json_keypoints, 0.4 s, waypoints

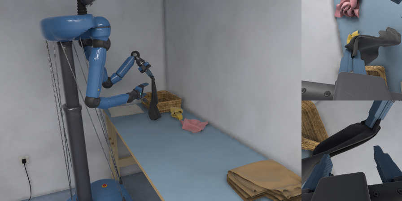R 453 -22 299, 85 53 6, 12 -29 95, 80. L 547 45 375, 40 -48 -78, -68 41 -60, 5. Base. Camera -389 -1885 788, 41 87 -28, 90 -44 -5
{"right": {"points": [351.4, -85.6, 292.0, 447.1, -7.5, 251.1, 459.1, -36.8, 346.4]}, "left": {"points": [498.3, 102.6, 468.8, 538.4, 50.4, 367.7, 555.2, 40.3, 382.6]}, "base": [0.0, 0.0, 0.000]}

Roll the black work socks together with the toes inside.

{"right": {"points": [353.0, -79.7, 290.8, 443.5, 8.1, 259.0, 466.5, -42.8, 342.5]}, "left": {"points": [505.0, 106.8, 459.5, 541.2, 52.4, 358.3, 553.8, 39.7, 372.1]}}
